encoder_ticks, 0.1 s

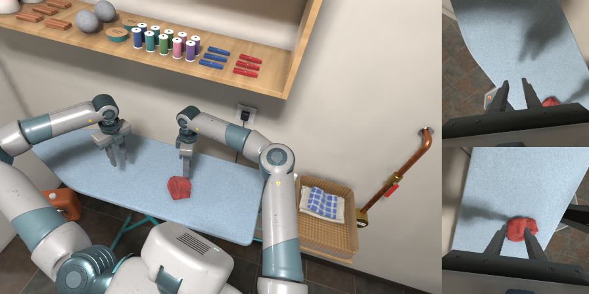R joints 109 -8 -101 70 -64 87 -28, 571 167 978, -8 -2 -100, -97 -21 8, 47. L joints 127 68 -114 113 -74 95 -73, 499 424 1008, 0 -1 -100, 90 -44 1, 36. Torso joints 613. Base. Camera -81 -56 1844, 69 10 -72, 27 -96 11
3286,1957,903,2841,1321,3034,1731,47,3495,2826,755,3334,1211,3127,1216,36,613,0,0,2048

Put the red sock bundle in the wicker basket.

3274,1903,905,2753,1322,3053,1703,47,3492,2837,760,3313,1202,3145,1138,36,613,0,0,2048
